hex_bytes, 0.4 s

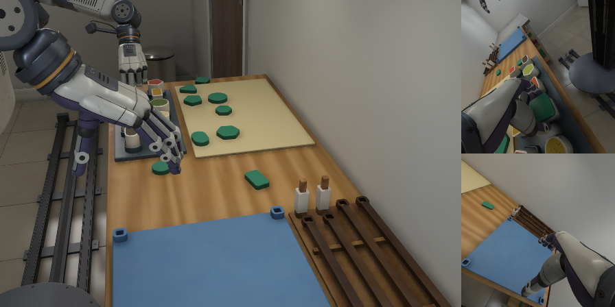R -136 309 500, 0 100 0, 98 0 21, 96, tips 15 -12 123, 21 106 124, 4 106 125, -13 107 122, -28 104 102. L -294 521 1218, -2 100 -1, -22 1 97, 64, tips 15 -7 124, 24 -86 125, 7 -86 125, -10 -41 59, -22 -40 54. Base. Camera 582, 0 51 86, 100 1 0

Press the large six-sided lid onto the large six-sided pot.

8008008008008008000008008008008008008008008008008008008008008008007AB7B874580080080047D7FF8327FE8007C37F27FD7C47FD80180182A800806826800800800
